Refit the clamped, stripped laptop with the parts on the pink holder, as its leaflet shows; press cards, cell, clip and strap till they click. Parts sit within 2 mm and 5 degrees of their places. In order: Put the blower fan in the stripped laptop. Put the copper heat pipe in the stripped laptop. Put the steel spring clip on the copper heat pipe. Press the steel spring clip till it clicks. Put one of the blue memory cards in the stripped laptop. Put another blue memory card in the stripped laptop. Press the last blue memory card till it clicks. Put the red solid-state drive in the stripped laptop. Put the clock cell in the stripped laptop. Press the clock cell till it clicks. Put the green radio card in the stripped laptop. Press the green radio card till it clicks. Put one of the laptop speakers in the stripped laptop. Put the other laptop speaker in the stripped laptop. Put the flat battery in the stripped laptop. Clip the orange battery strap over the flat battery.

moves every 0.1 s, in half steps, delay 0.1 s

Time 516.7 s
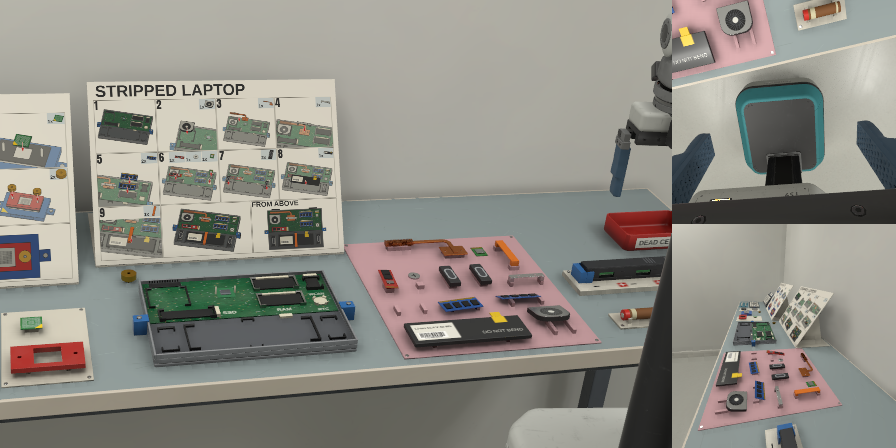C527 R623657610500600500599500514110e623561526

hold
B502500505
B508500517
B515501536
R497502503 B522501556
B527501574
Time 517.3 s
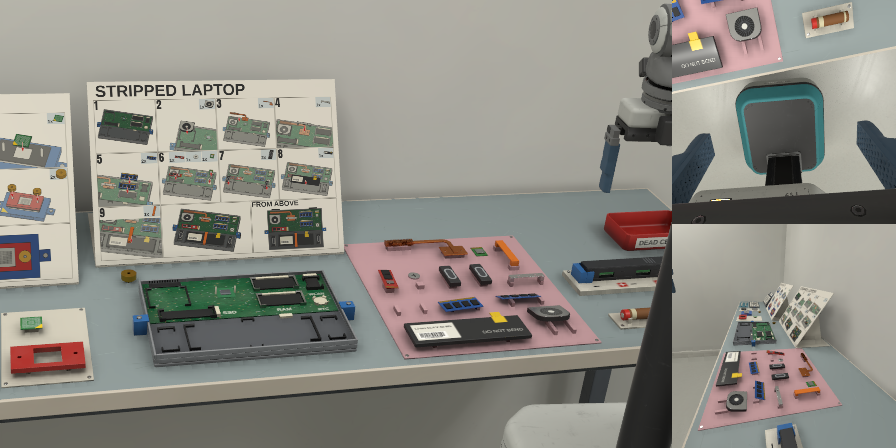C527 R617657614500600500598500518110e621561529

R498500499 B532502587
B533503596
R497500501 B532503598
B529504594
B524507576
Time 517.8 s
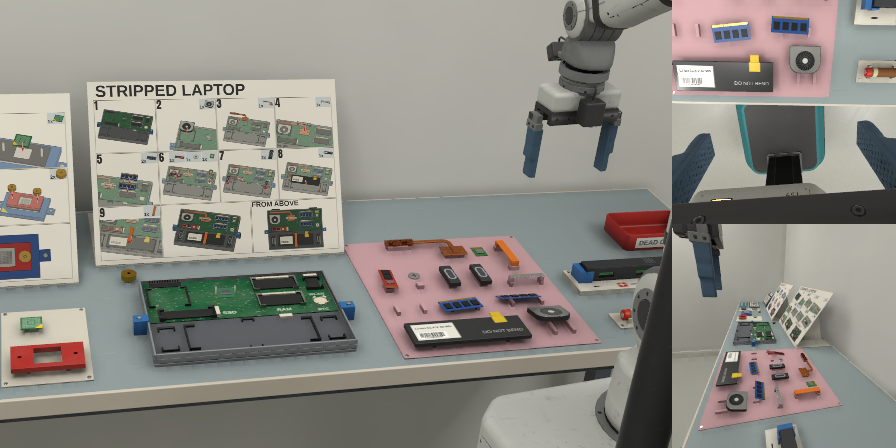C527 R589657625500600500592500540110e613561543

B516507553
B507508528
R505498498
R502500501
hold
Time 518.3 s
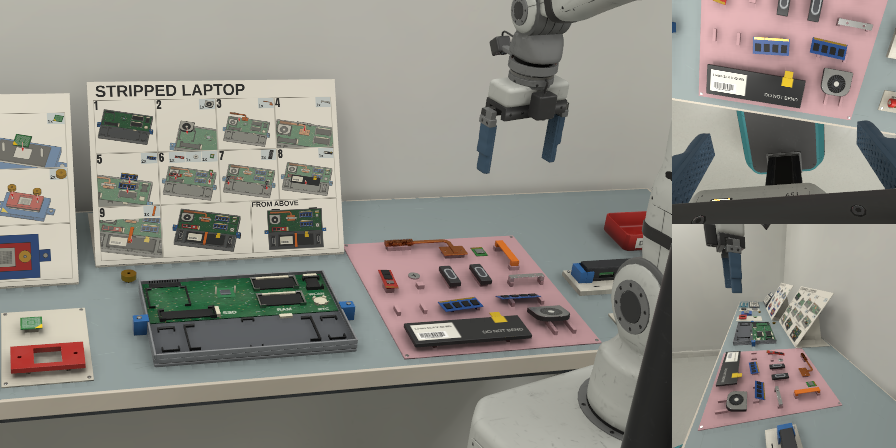C527 R575657626500600500586500551110e608561549

hold
hold
hold
hold
hold
